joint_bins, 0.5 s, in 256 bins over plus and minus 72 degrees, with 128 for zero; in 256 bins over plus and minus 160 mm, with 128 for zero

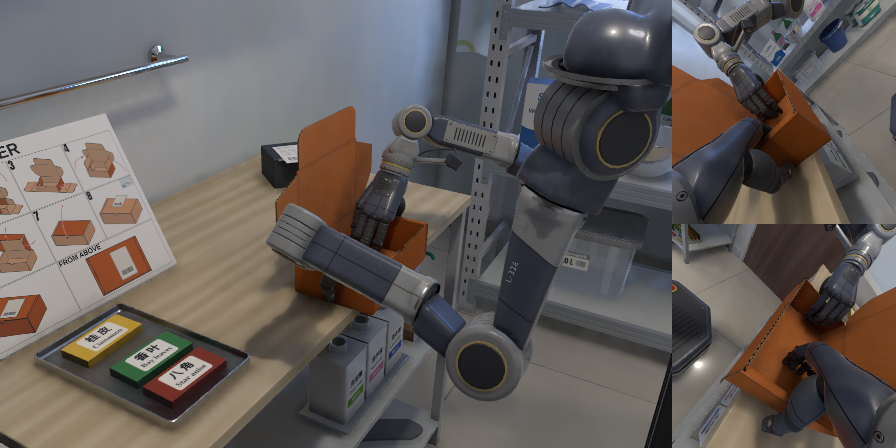R joints 32 35 -59 87 54 -86 -61, 459 -76 784, 10 -13 -99, -1 99 -13, 82, tips 15 -3 124, 21 94 125, 4 94 125, -13 89 122, -27 91 108. L joints 44 21 -44 87 63 -88 -85, 454 124 782, 18 -20 -96, -3 98 -20, 5, tips 15 -38 122, 21 -57 123, 4 -59 123, -12 -60 120, -27 -63 109. Torso joints 542. Base. Camera -22 970 1372, 44 -79 -43, -87 -50 2

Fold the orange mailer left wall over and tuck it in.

124 132 130 122 131 130 126 215 128 128 128 128 128 128 128 128 128 128 128 128 128 128 128 127 129 129 126 129 134 123 0 127 129 129 127 128 129 128 130 128 128 128 128 128 128 128 128 128 128 128
